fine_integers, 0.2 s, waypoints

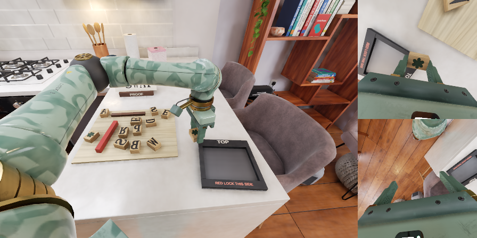R 341 -231 254, 0 0 -100, 0 100 0, 110. L 480 190 77, -1 1 -100, 62 79 0, 45. Base. Head 34 39. Camera 154 48 433, 64 43 -63, 56 -83 0
34147,-23060,25421,2,-31407,12,11000,47962,19025,7711,-10245,-29603,-48,4473,0,0,0,5891,6858

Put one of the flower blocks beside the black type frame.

34137,-23091,25413,1,-31411,-2,11000,47877,15438,6361,-14508,-27764,-66,3477,1,-1,0,5886,6858
